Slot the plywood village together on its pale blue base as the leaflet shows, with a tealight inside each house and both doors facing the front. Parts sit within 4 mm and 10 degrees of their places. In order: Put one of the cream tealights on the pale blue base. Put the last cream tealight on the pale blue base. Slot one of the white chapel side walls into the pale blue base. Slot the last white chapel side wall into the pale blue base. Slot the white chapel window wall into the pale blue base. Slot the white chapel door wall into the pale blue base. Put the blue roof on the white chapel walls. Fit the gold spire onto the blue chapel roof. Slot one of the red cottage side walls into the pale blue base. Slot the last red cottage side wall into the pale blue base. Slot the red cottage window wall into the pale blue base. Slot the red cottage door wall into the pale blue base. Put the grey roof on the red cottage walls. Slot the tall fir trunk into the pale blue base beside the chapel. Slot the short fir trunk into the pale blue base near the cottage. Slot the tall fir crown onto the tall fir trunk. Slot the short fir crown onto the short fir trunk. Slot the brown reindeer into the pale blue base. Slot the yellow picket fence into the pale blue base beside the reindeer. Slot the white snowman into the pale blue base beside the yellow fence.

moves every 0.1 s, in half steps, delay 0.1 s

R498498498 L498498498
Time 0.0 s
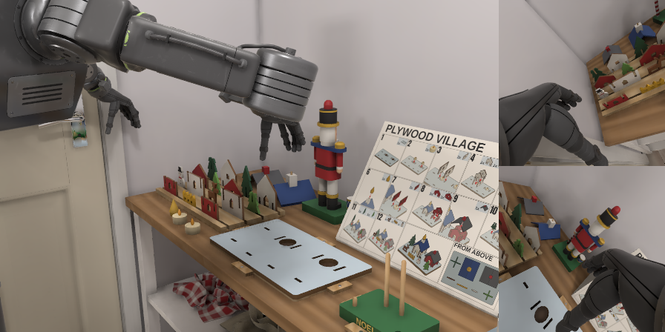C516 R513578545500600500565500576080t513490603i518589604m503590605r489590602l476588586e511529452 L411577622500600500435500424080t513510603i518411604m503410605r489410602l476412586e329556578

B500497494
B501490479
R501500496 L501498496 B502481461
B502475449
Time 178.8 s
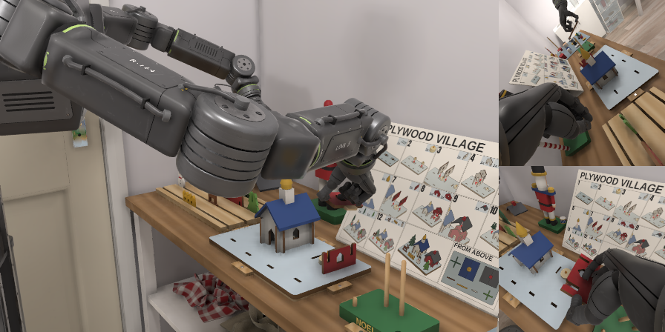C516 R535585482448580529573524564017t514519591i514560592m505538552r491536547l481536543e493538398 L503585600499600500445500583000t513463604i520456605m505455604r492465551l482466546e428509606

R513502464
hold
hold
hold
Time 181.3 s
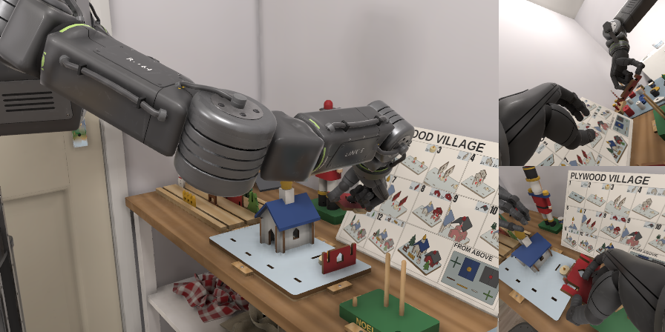C516 R538584477442575532571528564017t514519591i514560592m505538552r491536547l481536543e492537396 L527576517562570464441572537020t512477604i520445605m505444605r492466556l482468550e435543593

L529504374473478472500e521614371
L525508385476478473500e516600368
L519522402481484479500e515574382
L515532423485490484500e516550405
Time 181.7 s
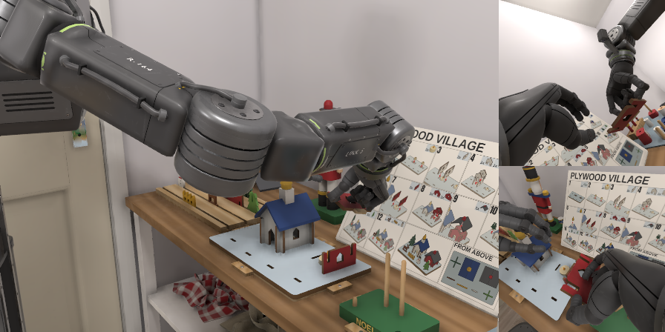C516 R538584476442575532571528564017t514519591i514560592m505538552r491536547l481536543e492537396 L534576495577552463451586517020t512477604i520445605m505444605r492466556l482468550e440564569

L509528450493494491500
hold
L499506492
hold
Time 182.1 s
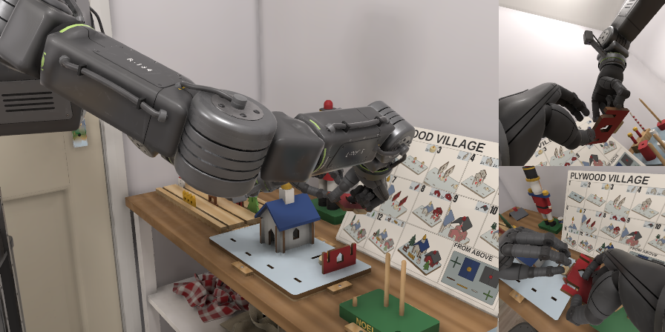C516 R538584476442575532571528564017t514519591i514560592m505538552r491536547l481536543e492537396 L536580487581546464455589511020t512477604i520445605m505444605r492466556l482468550e441568561

hold
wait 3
L499500504
hold
hold
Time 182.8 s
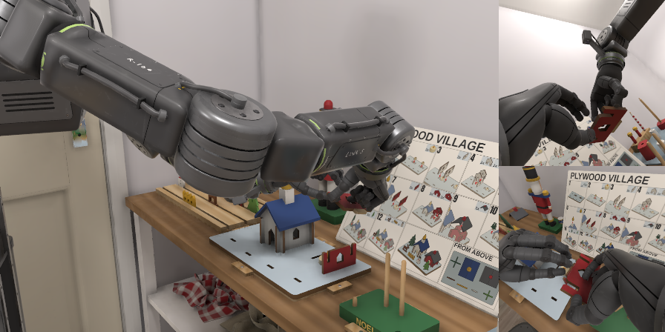C516 R538584476442575532571528564017t514519591i514560592m505538552r491536547l481536543e492537396 L536581487581546464455589511020t512477604i520445605m505444605r492466556l482468550e441568561

hold
L506506485
L514512472498502498500
L514512474
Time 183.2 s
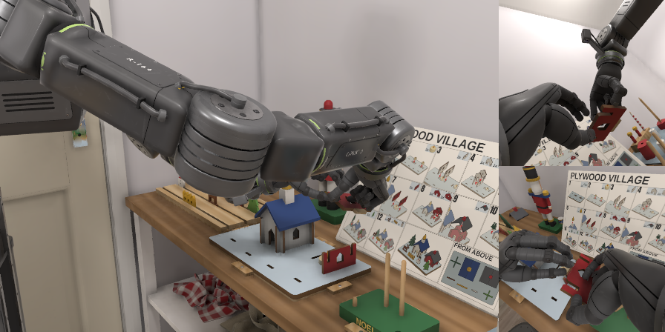C516 R538584476442575532571528564017t514519591i514560592m505538552r491536547l481536543e492537396 L537582486581546464455589511020t512477604i520445605m505444605r492466556l482468550e442568561

L508506485
hold
hold
hold
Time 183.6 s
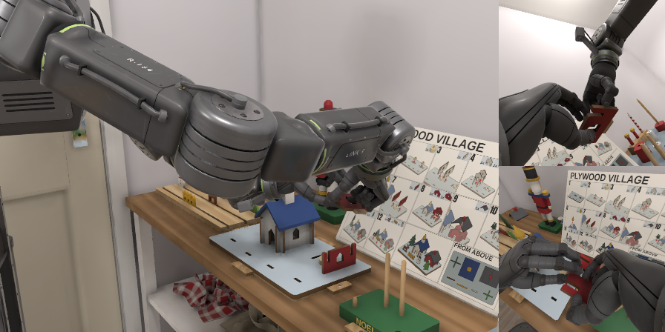C516 R538584476442575532571528564017t514519591i514560592m505538552r491536547l481536543e492537396 L538583483581545463456589511020t512477604i520445605m505444605r492466556l482468550e444568557

hold
Lt500498500i500502500m500502500
Lt500495500i500504500m500504500
Lm500504500
Lt500496500i500504500m500504500
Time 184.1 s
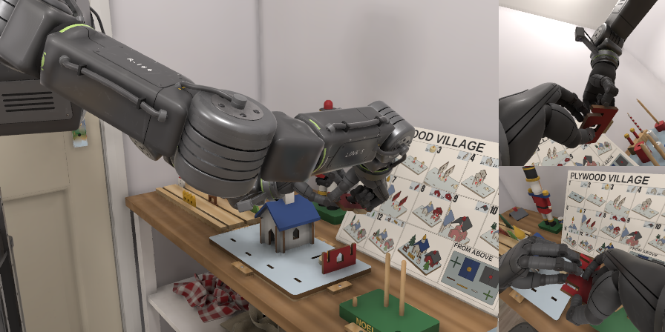C516 R538584476442575532571528564017t514519591i514560592m505538552r491536547l481536543e492537396 L538583483581545463456589511015t513474604i520447605m505447605r492466556l482468550e444568557

Lt500496500i500504500m500504500
Lt500496500i500504500m500504500
Lt500496500i500505500m500505500
Lt500496500i500505500m500505500
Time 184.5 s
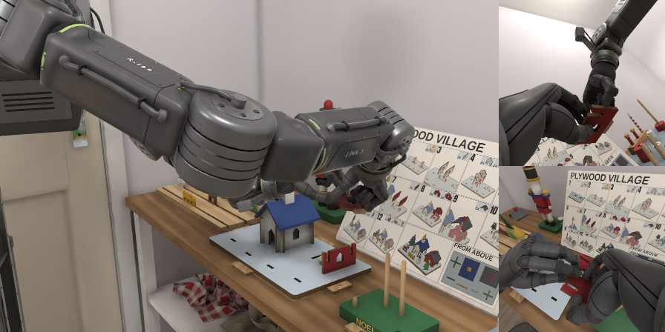C516 R538584476442575532571528564017t514519591i514560592m505538552r491536547l481536543e492537396 L538583483581545463456589511006t513470604i520452605m505451605r492466556l482468550e444568557

Lt500501500i500505500m500505500
Lt500497499i500501499m500501499
Lt501490496i499503498m500502498r500500498l500499499
Lt502483494i498504497m499503497l501500498
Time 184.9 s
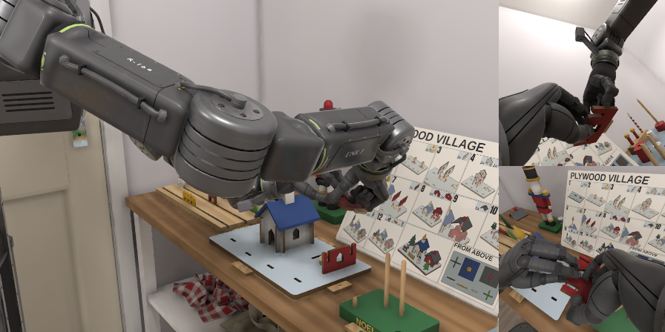C516 R538584476442575532571528564017t514519591i514560592m505538552r491536547l481536543e492537396 L538583483581545463456589511003t513471605i520454605m505454605r492466556l482468550e444568557

Li498506497m499505497r500500497
Lm499506497l501500498
Lr500500498l500500498
Lt501487495r500500498l500500498
Lr500500498l500500498
